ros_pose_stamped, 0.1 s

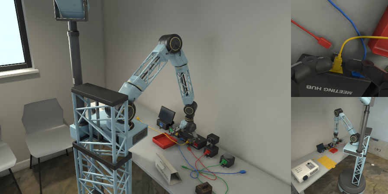R 551 -208 862, 8 5 -100, 2 100 5, 23, tips 0 -25 157, 30 124 158, 0 21 160, -30 127 154. Base. Camera -819 -805 1794, 75 54 -38, 59 -81 2
pose: {position: {x: 0.5512, y: -0.2078, z: 0.8615}, orientation: {x: 0.013, y: 0.999, z: 0.026, w: 0.041}}
gripper: {position: 0.0229}
thumb: {thumb_x: 0.0000, thumb_y: -0.0250, thumb_z: 0.1566}
index: {index_x: 0.0303, index_y: 0.1239, index_z: 0.1578}
middle: {middle_x: 0.0000, middle_y: 0.0211, middle_z: 0.1595}
ring: {ring_x: -0.0303, ring_y: 0.1275, ring_z: 0.1544}
base: {forward: 0.0000, left: 0.0000, turn_left: 0.000}

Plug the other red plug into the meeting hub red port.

pose: {position: {x: 0.5400, y: -0.2199, z: 0.8714}, orientation: {x: -0.122, y: 0.992, z: 0.022, w: 0.025}}
gripper: {position: 0.0269}
thumb: {thumb_x: 0.0000, thumb_y: -0.0261, thumb_z: 0.1574}
index: {index_x: 0.0303, index_y: 0.1251, index_z: 0.1576}
middle: {middle_x: 0.0000, middle_y: 0.0236, middle_z: 0.1595}
ring: {ring_x: -0.0303, ring_y: 0.1260, ring_z: 0.1558}
base: {forward: 0.0002, left: 0.0000, turn_left: 0.001}
